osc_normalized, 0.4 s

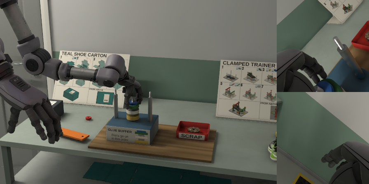R 487 -386 390, 0 0 -100, 100 0 0, 96, tips 15 -12 123, 26 105 124, 5 106 125, -16 106 122, -40 102 103. L 508 407 164, 0 0 -100, -35 -94 0, 60, tips 15 -9 124, 24 -84 125, 5 -84 125, -12 -41 59, -27 -39 54. Base. Camera 918 -1102 763, -23 91 -33, 97 25 0

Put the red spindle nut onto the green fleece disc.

[0.000, 0.000, 0.000, 0.000, 0.000, 0.000, -1.00, 0.000, 0.000, 0.000, 0.000, 0.000, 0.000, 0.000, 0.000, 0.000, 0.000, 0.000, 0.000, 0.000, 0.000, 0.000, 0.000, -0.002, 0.178, 0.000, 0.000, 0.000, -0.26, -0.001, -0.011, 0.000, 0.000, 0.000, 0.000, 0.000, 0.000, 0.000, 0.001, 0.010, 0.029, -0.004, -0.004, 0.019, 0.000, 0.000, 0.000]
